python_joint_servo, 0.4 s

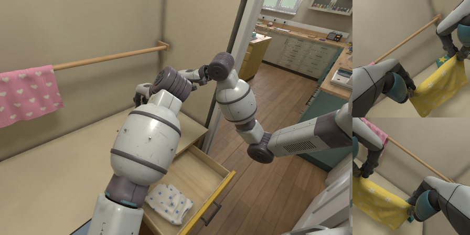R joints 33 14 -13 125 8 -98 17, 645 -152 1106, 20 0 -98, 98 4 20, 0, tips 20 48 153, 31 63 155, 7 63 155. L joints 52 31 -46 122 21 -92 49, 646 40 1107, 20 -3 -98, -97 13 -20, 0, tips 16 -52 151, 29 -65 155, 6 -69 156. Torso joints 563. Base. Camera 225 414 1526, 46 -64 -61, -75 -65 12
right.servo_j([0.568, 0.240, -0.232, 2.190, 0.145, -1.709, 0.303])
right.gripper.move(0.000)
right.move_thumb(0.020, 0.048, 0.153)
right.move_index(0.031, 0.063, 0.155)
right.move_middle(0.007, 0.063, 0.155)
left.servo_j([0.911, 0.532, -0.805, 2.138, 0.368, -1.597, 0.851])
left.gripper.move(0.000)
left.move_thumb(0.016, -0.052, 0.151)
left.move_index(0.029, -0.065, 0.155)
left.move_middle(0.006, -0.069, 0.156)
torso.move(0.563)
base.move(0.000, 0.000, 0.000)

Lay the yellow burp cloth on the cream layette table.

right.servo_j([0.495, 0.222, -0.280, 2.229, 0.106, -1.704, 0.327])
right.move_thumb(0.026, 0.085, 0.135)
right.move_index(0.028, 0.035, 0.142)
right.move_middle(0.007, 0.050, 0.147)
left.servo_j([0.830, 0.605, -0.791, 2.199, 0.375, -1.582, 0.861])
left.move_thumb(0.026, -0.086, 0.135)
left.move_index(0.029, -0.040, 0.143)
left.move_middle(0.006, -0.055, 0.148)
base.move(0.000, 0.000, -0.002)
